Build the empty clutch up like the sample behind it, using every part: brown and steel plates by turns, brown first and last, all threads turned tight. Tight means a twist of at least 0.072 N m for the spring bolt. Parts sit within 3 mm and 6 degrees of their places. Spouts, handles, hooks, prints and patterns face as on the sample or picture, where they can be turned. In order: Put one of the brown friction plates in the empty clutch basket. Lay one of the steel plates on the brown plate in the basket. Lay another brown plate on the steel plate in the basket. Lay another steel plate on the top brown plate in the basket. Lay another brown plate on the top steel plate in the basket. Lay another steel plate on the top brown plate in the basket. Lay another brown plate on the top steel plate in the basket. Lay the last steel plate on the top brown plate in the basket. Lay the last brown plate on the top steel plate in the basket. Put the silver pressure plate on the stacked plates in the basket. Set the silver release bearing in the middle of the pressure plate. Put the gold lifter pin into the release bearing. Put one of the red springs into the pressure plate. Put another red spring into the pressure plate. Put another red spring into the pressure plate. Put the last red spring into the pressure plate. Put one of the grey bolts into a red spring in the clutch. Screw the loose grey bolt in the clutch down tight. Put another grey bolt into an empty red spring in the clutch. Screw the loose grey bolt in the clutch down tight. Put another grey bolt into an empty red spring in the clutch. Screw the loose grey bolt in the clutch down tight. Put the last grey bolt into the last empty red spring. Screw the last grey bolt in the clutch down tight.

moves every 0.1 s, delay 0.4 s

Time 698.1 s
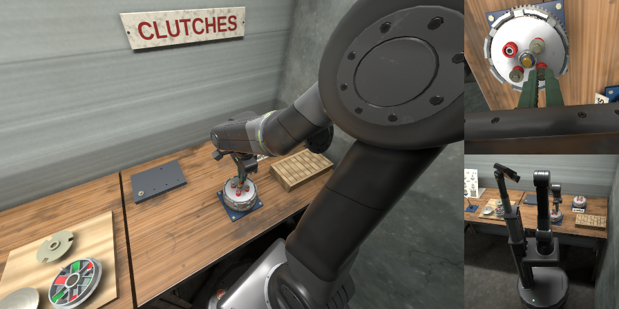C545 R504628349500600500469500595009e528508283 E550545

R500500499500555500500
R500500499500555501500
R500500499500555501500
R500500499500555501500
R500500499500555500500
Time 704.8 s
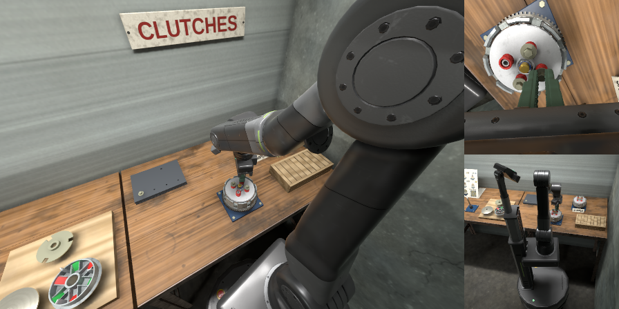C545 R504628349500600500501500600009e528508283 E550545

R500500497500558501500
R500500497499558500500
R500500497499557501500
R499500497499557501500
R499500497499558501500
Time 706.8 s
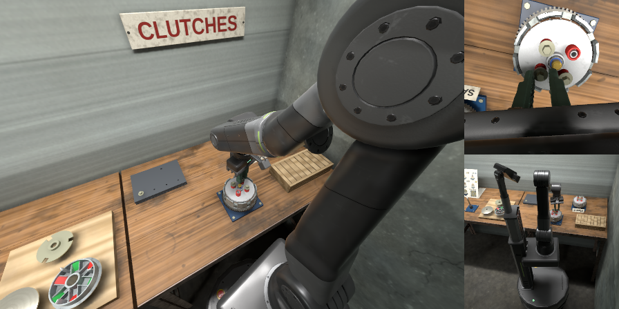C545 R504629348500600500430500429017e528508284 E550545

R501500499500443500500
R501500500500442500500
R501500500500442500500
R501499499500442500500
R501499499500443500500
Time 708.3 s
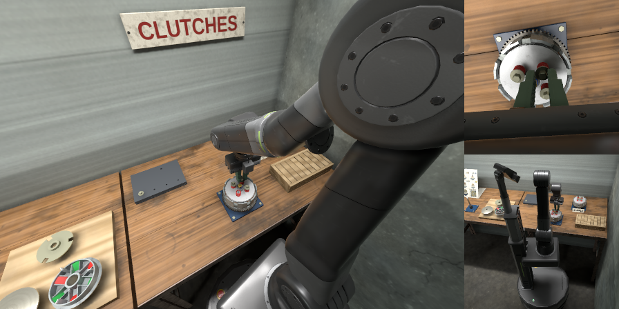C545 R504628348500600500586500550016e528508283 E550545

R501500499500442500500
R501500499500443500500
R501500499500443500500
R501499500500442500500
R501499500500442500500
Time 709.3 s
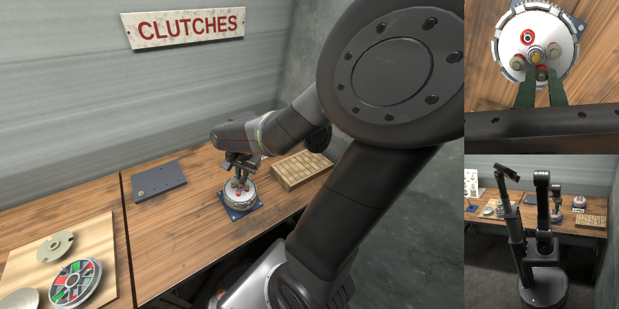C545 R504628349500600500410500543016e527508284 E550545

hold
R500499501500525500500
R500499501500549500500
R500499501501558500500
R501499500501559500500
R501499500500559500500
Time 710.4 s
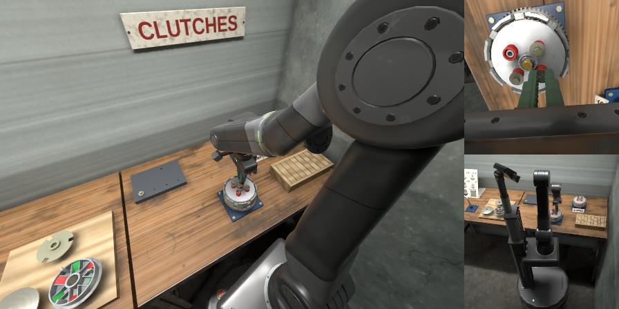C545 R504629349500600500469500595009e528508284 E550545

R502500496499558500500
R501500496499558500500
R501500495498558500500
R500500495498558501500
R500500495499558501500
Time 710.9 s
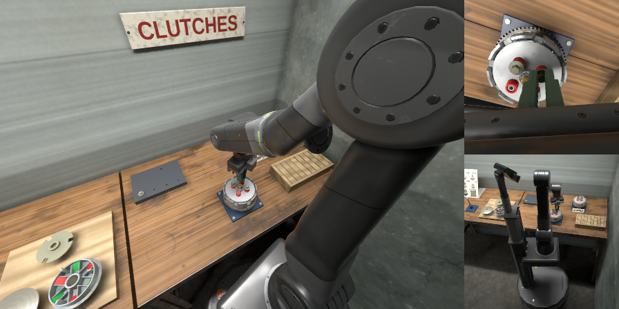C545 R504629349500600501570500572009e528508283 E550545

R499500495499558501500
R499500495499558501500
R498500495498557501500
R497500496499557501500
R497500496499558501500
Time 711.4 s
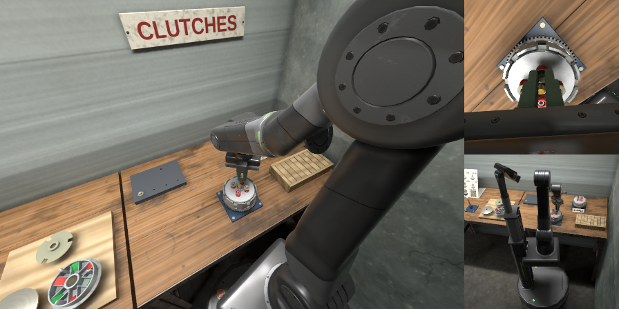C545 R504629349500600501596500471009e527508283 E550545

R497500497500558502500
R496500497500558502500
R496500498500558501500
R496500498500554501510
R497500499500533502507
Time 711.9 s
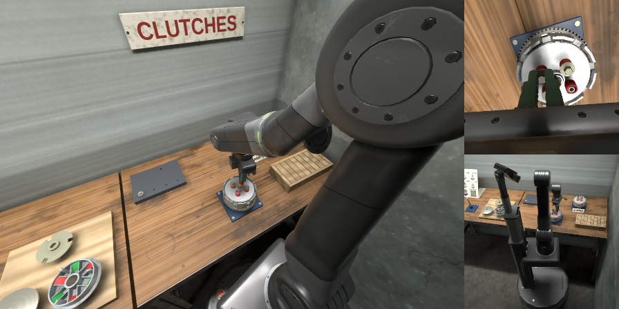C545 R505629349501600500518500402009e527508284 E550545

R497500499500511502500
R497500500500502501500
hold
hold
R501499499500495501500
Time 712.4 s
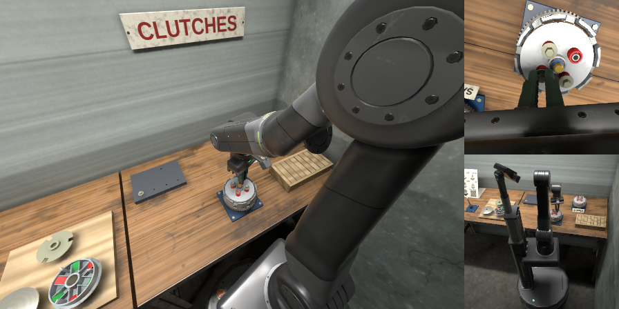C545 R505629348501600500431500427009e527508284 E550545

R501499499500475500500
R501499499500454500500
R501500499500445500500
R501500500500443501500
R501500500500442501500
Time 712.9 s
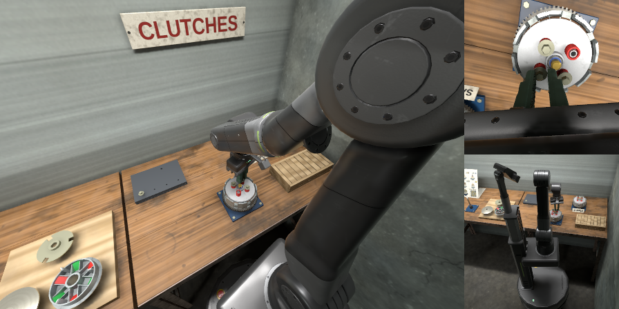C545 R504629349500600500432500427016e527508284 E550545

R501499500500442500500
R501499499500442500500
R500499499500442500500
R501500499500442500500
R501500499500443500500
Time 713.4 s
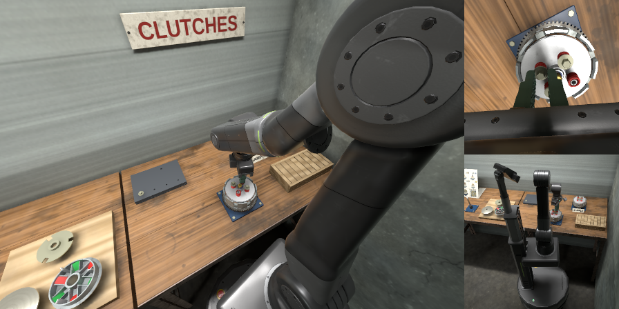C545 R504629349500600500523500403016e528508284 E550545

R501500500500443500500
R501499500500442500500
R501499499500442501500
R501500499500442501500
R501500500500442500500
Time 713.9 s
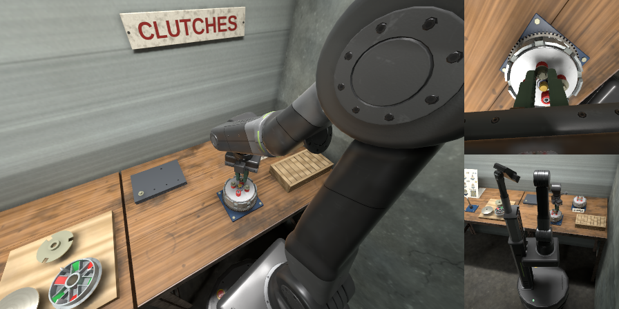C545 R504629348500600500597500476016e527508284 E550545

R500500500501443500500
R500499499501443500500
R501499499500442500500
R501500500500442500500
R501500500500442500500
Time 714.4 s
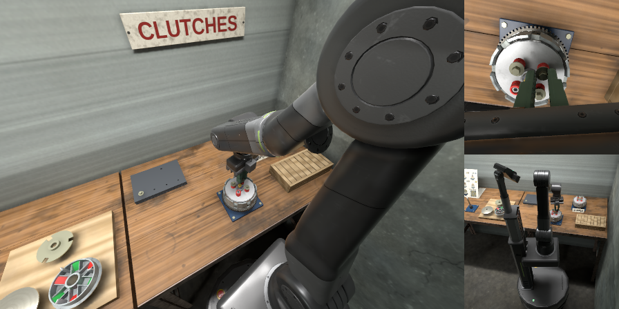C545 R504629349500600499566501575016e527508284 E550545

R501500499500442500500
R501499499500443500500
R501499499500443500500
R501499500500446500484
R501500500500466501500
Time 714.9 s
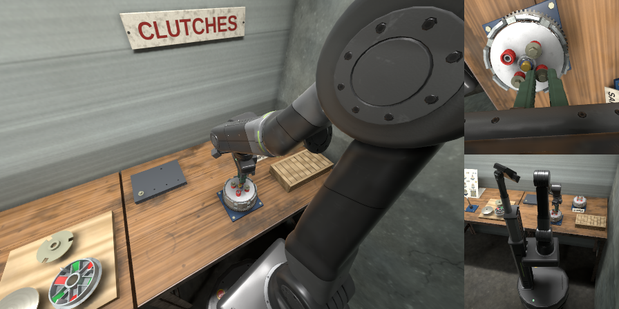C545 R504629349500600500464500593016e527508284 E550545

hold
hold
R501499499501500500500
hold
R500499500500500500500
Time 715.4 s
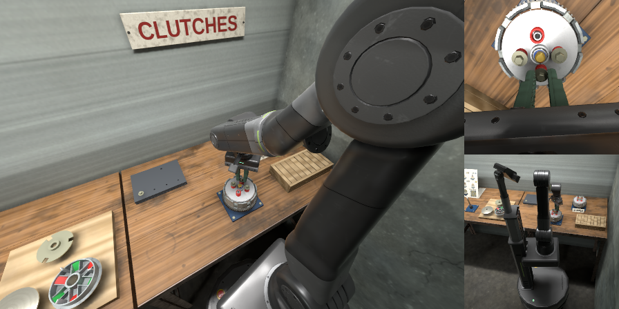C545 R504629349500600499403500526016e527508284 E550545

hold
hold
R500499500500524500500
R500499500500548500500
R500499500500557500500
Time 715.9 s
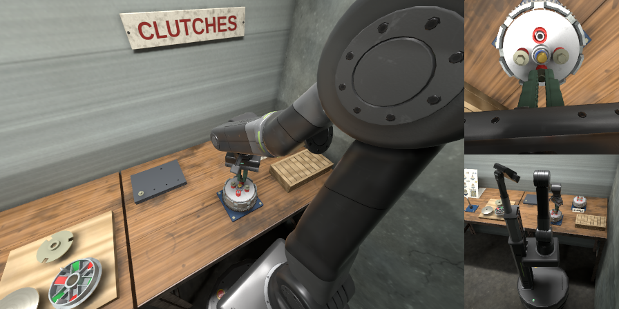C545 R504629348500600500403500525009e527508284 E550545

R500499499500558500500
R501499499500558500500
R501500499500557500500
R501500498500558500500
R501500498500558500500
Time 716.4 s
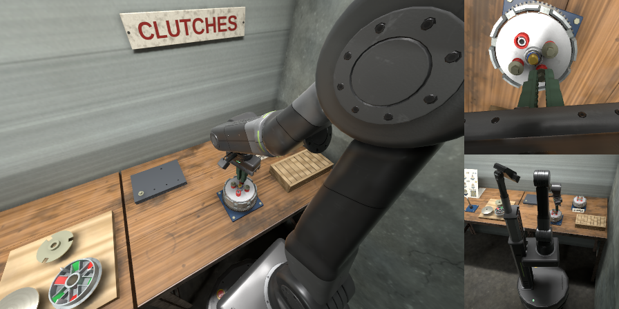C545 R504629349500600499432500573009e527508284 E550545

R501500498499558500500
R501500497499558500500
R501500497499557500500
R501500496499557500500
R500500496499558500500
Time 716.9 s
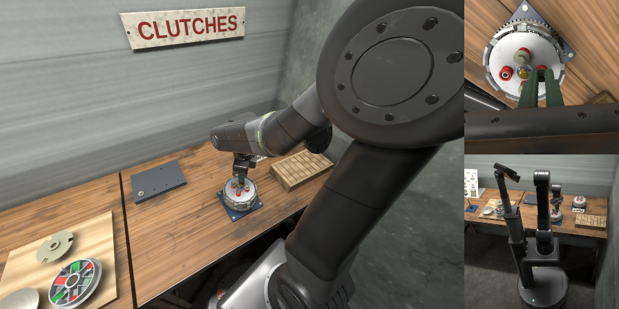C545 R504629349500600500533500594009e527508284 E550545

R500500496499558501500
R500500496499558501500
R499500496499558501500
R499500496499557501500
R498500496499557501500
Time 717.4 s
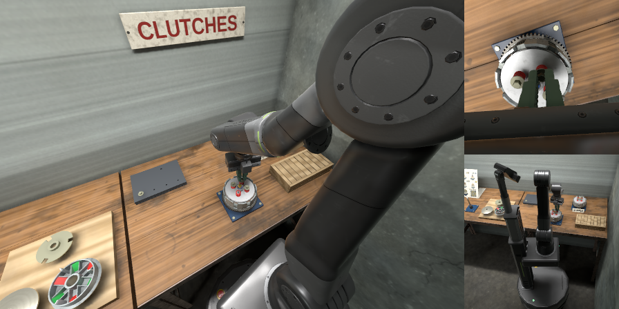C545 R504629349500600501599500514009e527508284 E550545

R498500496499558501500
R498500497499558501500
R498500497500558501500
R497500497500558501500
R497500498500557501500
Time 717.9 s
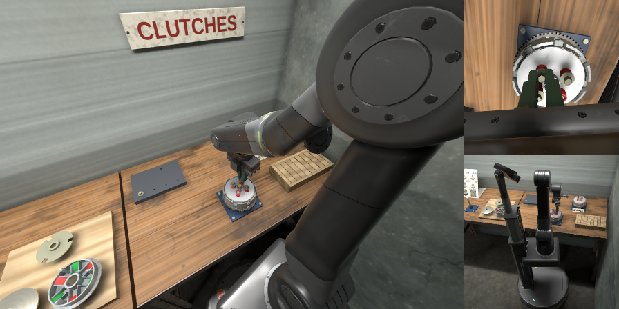C545 R505629349500600500559500419009e527508284 E550545

R497500498500553501510
R498500499500533501507
R498500499500512501500
hold
hold
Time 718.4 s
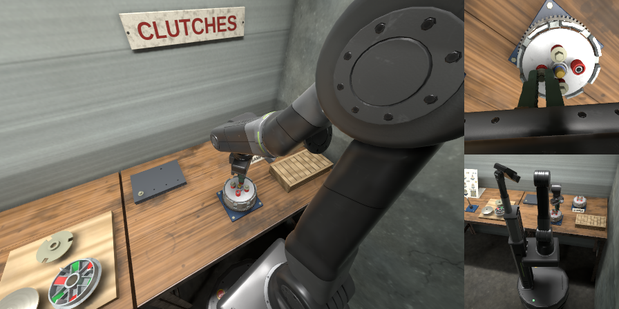C545 R505629349501600500455500411009e527508284 E550545

hold
R501499499500496501500
R501499499500476501500
R501500499500454500500
R501500500500444500500
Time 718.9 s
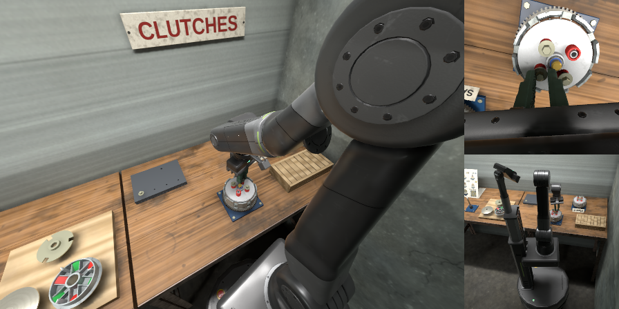C545 R504629349500600500430500428016e527508284 E550545

R500500500500442500500
R501499499500442500500
R501499499500442500500
R501499499500443500500
R501500500500443500500
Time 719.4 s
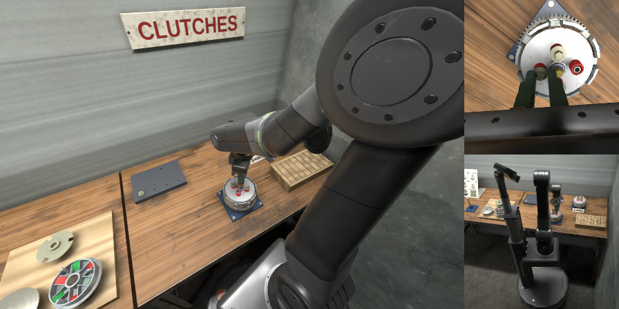C545 R504629349500600500481500402016e527508284 E550545

R501500500500442500500
R501500500500442500500
R500499499500442500500
R501499499500442500500
R501500499500442500500
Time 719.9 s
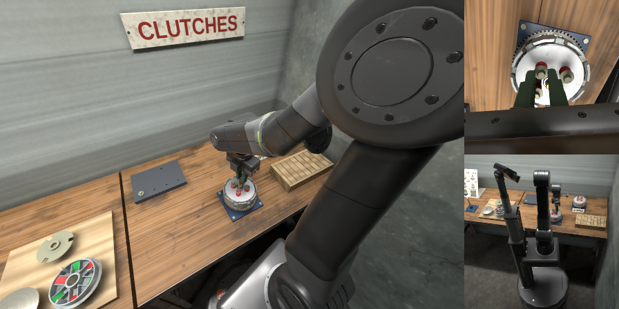C545 R504629348500600500578500437016e527508284 E550545

R501500500500443500500
R501500500500443500500
R501500499500442500500
R501499499500442500500
R500499500500442500500
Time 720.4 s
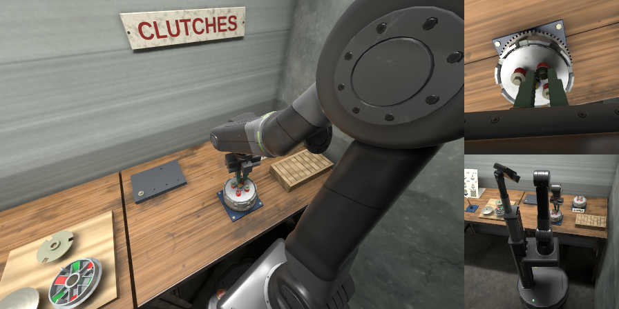C545 R504629348500600500591500541016e527508284 E550545

R500500500500443500500
R501500499500443500500
R501499499500442500500
R501499499500442500500
R501500500500442501500
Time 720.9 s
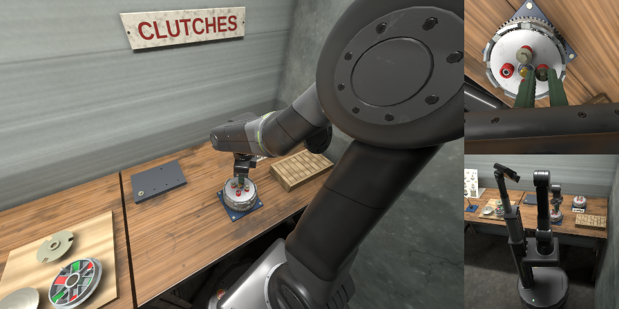C545 R504629349500600500506500600016e527508284 E550545

R501500500500446501484
R501500500500467500500
R501499499500488500500
hold
hold
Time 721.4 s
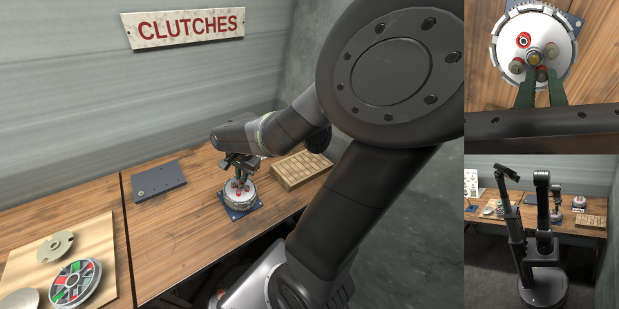C545 R504629348500600500414500551016e527508284 E550545

hold
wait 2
R500499500501525500500
R500499500501549500500
R500499500500557500500
R500499500500557500500
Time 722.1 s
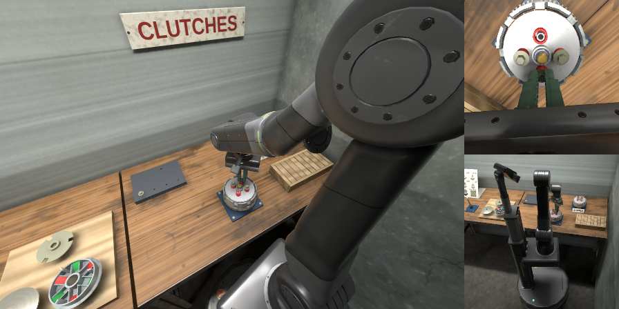C545 R504629348500600499403500523009e527508284 E550545

R501499499500558500500
R501499499500558500500
R501499499500558500500
R501499498500558500500
R501499498500557500500
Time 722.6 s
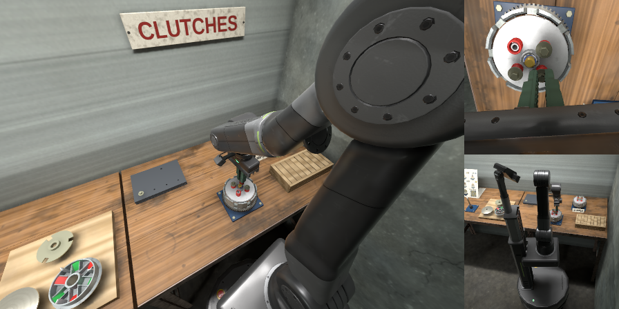C545 R504629349500600500448500586009e527508284 E550545

R501499497499557500500
R501499497499558500500
R501500496499558501500
R501500496499558501500
R500500496499558500500
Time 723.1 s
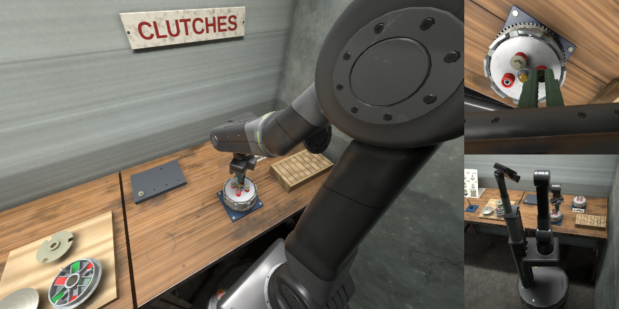C545 R504629349500600501552500585009e527508284 E550545

R500500496499558500500
R499500496499557501500
R499500496499557501500
R498500496499558501500
R498500496499558501500
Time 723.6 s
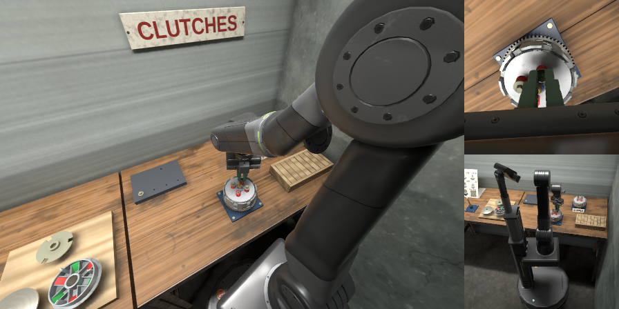C545 R504629349500600501600500493009e527508284 E550545

R498500496499556501500
R497500497500551501500
R497500497500545501500
R497500498500542501500
R497500498500539502500
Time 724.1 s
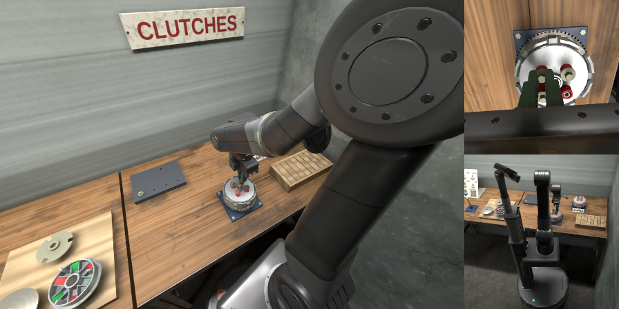C545 R505629349501600500540500408009e527508284 E550545

R498500498500525502500
R498500498500509501500
hold
hold
R500499499500500500500
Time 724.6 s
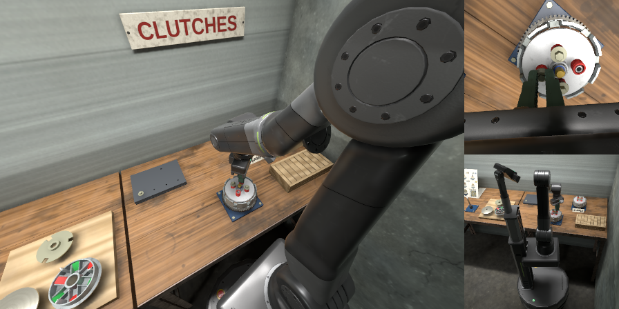C545 R505629349501600500458500409010e527508284 E550545

hold
hold
hold
R501500499
hold
hold
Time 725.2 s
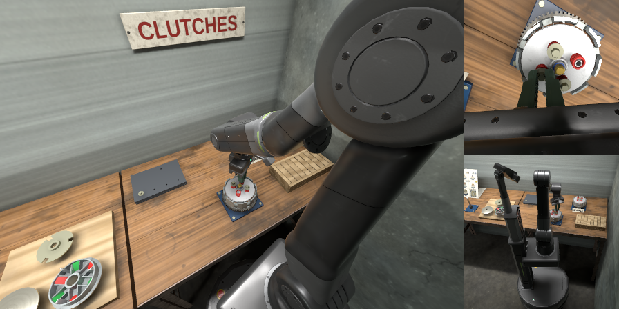C545 R505629349500600500451500413009e527508284 E550545

hold
R501500499500500500510
R501500499500500500509
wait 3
R499496499500498500500
R498491499500496501500
R492486498500488501500
R483484499500478500500
R468490499500469500503
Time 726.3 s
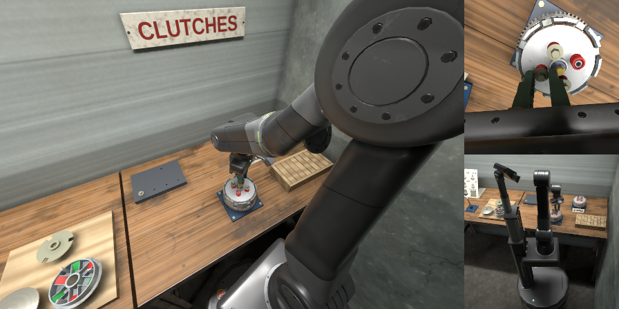C545 R505629349501600500451500413018e527508284 E550545

R454499499500463500500
R445506499500461500500
R440510499500460500500
R438512498500460501500
R438512498499460501500
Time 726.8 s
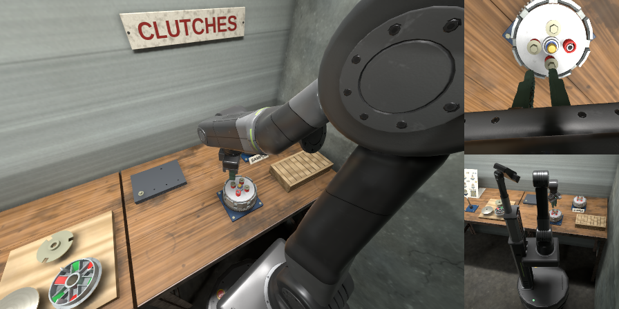C545 R493623349500600500488500401018e527508282 E550545

R438512499500460501500
R438512499500460501500
R438511499500460501500
R438512499500460501500
R438512499500460501500
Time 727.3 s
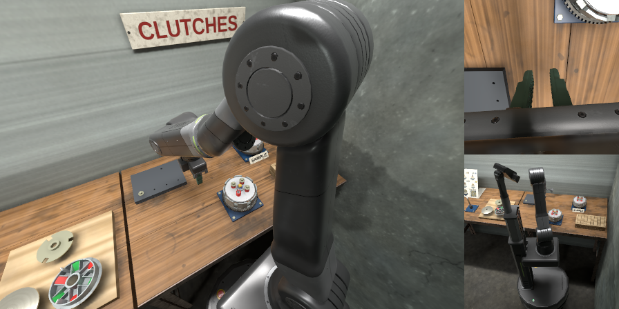C545 R460629348501600500560499420021e509513291 E550545

R438512499500459501500
R441512500500459501500
R446512500500460501500
R460510500500466501500
R478507500500474501500
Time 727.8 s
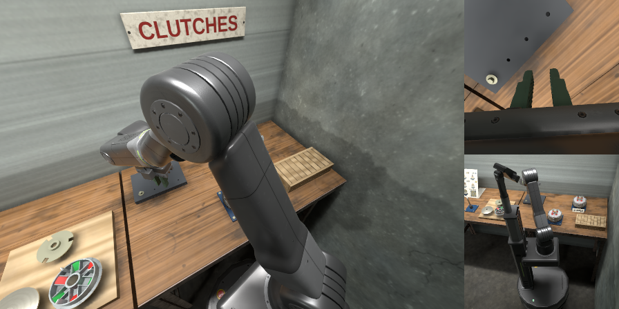C545 R426636348500600500599500484021e487524297 E550545

R492503500500484501500
R499501500500493500500
hold
hold
hold
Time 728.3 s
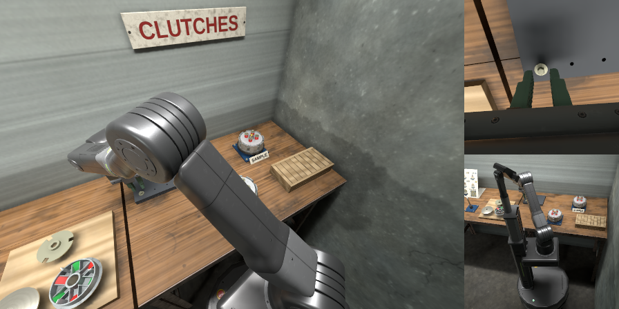C545 R404641348500600500590500544021e470538300 E550545

hold
R502499500
hold
R502499500
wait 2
R502502499
R503506498500501501500
R503510497
R503511497
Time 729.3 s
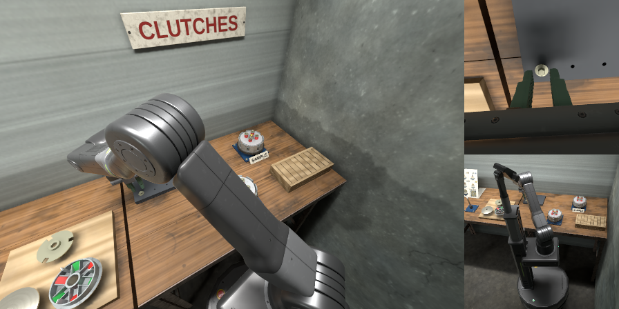C545 R404642348500600500588500547021e469538300 E550545

R501509499
R501505500
R502502500
hold
hold
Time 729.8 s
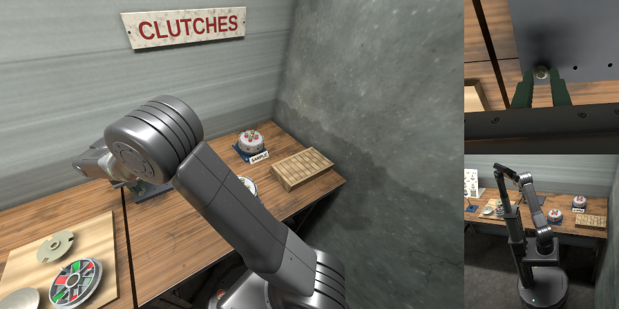C545 R405646347499600500589501546021e469539300 E550545

R501499500501500500478
hold
R501499499500500500500
hold
hold
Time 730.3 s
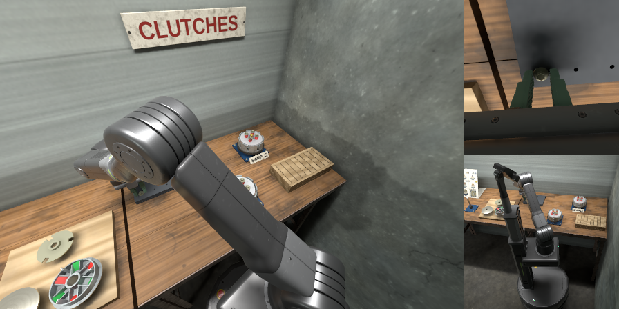C545 R405647347499600500589501546021e468539300 E550545

hold
R501492500500497500500
R502483500500492500500
R507471499500481500500
R515465499500469500500
R529468497500459500500
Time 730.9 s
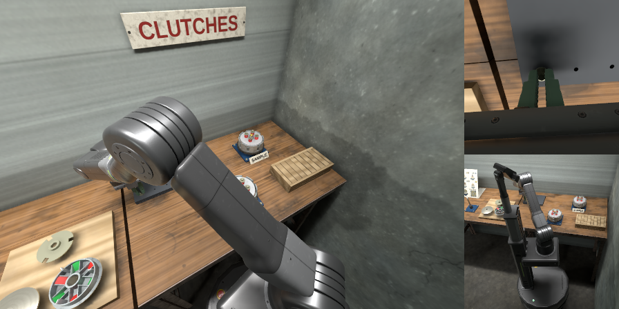C545 R405647347500600500588500547009e468539300 E550545

R543477496500454500500
R555485495500452500500
R562490494500451499500
R564492493500451499500
R565493493500451499500
